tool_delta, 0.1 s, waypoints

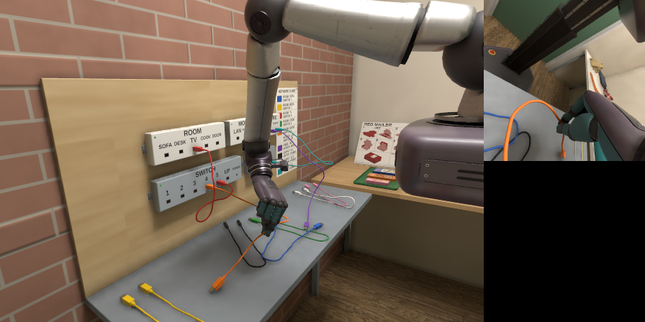R 49 345 652, -29 94 -19, 56 0 -83, 0, tips 15 42 125, 17 52 126, 6 45 63, -10 43 56, -22 41 51. Base. Camera 1278, -1 24 97, 100 4 0

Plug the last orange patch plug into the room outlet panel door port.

R546509540499501498501t502527489i505474488m500500500r500500500l501499502 B500500500
